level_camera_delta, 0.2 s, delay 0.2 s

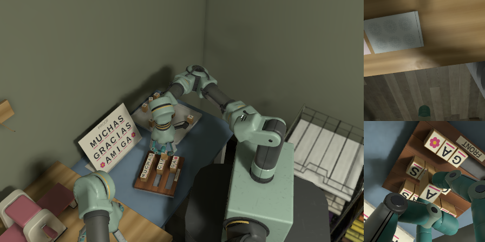R -70 1055 824, 1 100 1, -17 1 -99, 28, tips 0 27 106, 18 9 147, -17 9 147. L -203 913 411, 0 100 0, 23 0 97, 142, tips 0 82 147, 71 -41 147, -71 -41 147. Base. Camera 1161, 0 73 68, 100 0 0

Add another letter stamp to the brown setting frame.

R478507442499508500485t500500500i489499496m511499496 L500500499500500500500 B500500500
